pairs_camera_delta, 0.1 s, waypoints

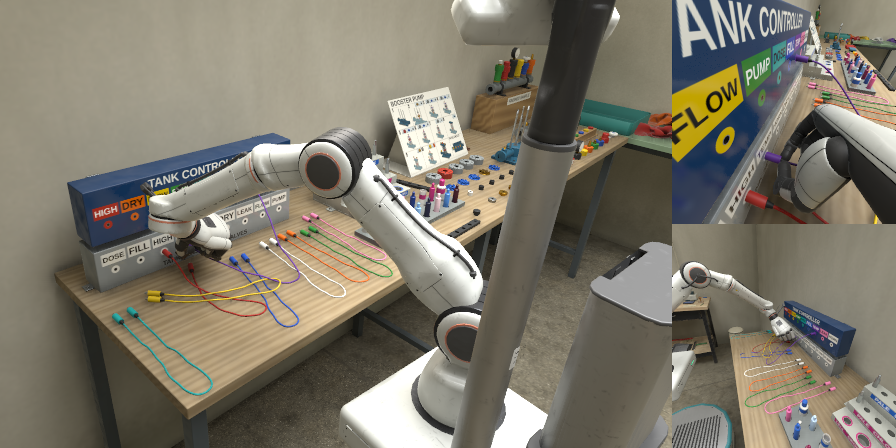R -371 73 1346, -42 58 70, 69 -30 66, 0, tips 23 56 154, 26 77 157, 9 63 89, -15 60 80, -31 59 72. Base. Camera 746, 6 -88 -46

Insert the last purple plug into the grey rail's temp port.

position x=+0 y=-1 z=-3 rotation rx=+0.2 ry=-0.2 rz=+0.1 grip=+1 thumb thumb_x=+3 thumb_y=+12 thumb_z=-6 index index_x=+2 index_y=-13 index_z=-6 middle middle_x=+0 middle_y=+2 middle_z=-2 ring ring_x=+0 ring_y=+1 ring_z=-1 little little_x=+1 little_y=+0 little_z=+0 | base forward=+0 left=+0 turn_left=+0.0
